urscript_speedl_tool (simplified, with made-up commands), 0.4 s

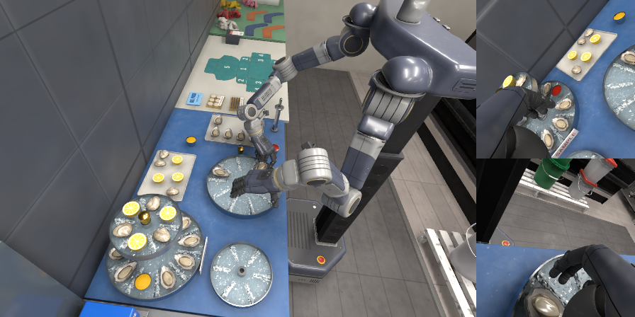R 171 836 784, 0 100 0, 74 0 -67, 59, tips 15 10 125, 24 83 126, 7 84 126, -10 40 63, -22 40 55. L 92 606 421, 0 100 0, 90 0 -43, 96, tips 15 12 123, 21 -106 124, 4 -106 125, -13 -107 122, -28 -104 102. Base. Camera 910, 5 73 68, 100 -6 0

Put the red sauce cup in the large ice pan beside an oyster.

right: speedl(in_tool([0.169, -0.043, -0.036, 0.01, 0.00, -0.14]), a=5)
right: rq_move(84)
right: set_thumb([0.000, 0.000, 0.000])
right: set_index([0.000, 0.000, 0.000])
right: set_middle([0.000, 0.000, 0.000])
right: set_ring([0.000, -0.001, 0.003])
right: set_little([-0.001, 0.000, 0.008])
left: speedl(in_tool([0.000, 0.000, 0.000, 0.00, 0.00, 0.00]), a=5)
left: rq_move(0)
left: set_thumb([0.000, 0.000, 0.000])
left: set_index([0.000, 0.000, 0.000])
left: set_middle([0.000, 0.000, 0.000])
left: set_ring([0.000, 0.000, 0.000])
left: set_little([0.000, 0.000, 0.000])
set_base([0.000, 0.000, 0.000])
